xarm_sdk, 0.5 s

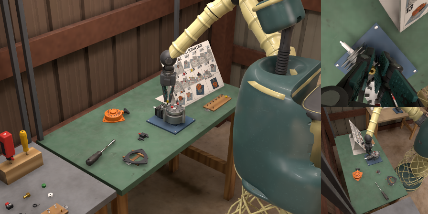R 740 -226 114, -1 0 -100, -88 -48 1, 12. Base. Camera -509 1472 1279, 53 -69 -50, -79 -61 0
arm.set_servo_cartesian([740.3, -225.5, 114.2, 179.6, 0.5, -61.5])
arm.set_gripper_position(93)
base.move(0.0, 0.0, 0.0)

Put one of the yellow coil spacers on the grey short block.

arm.set_servo_cartesian([740.2, -225.4, 101.4, 179.7, 0.5, -61.5])
arm.set_gripper_position(0)
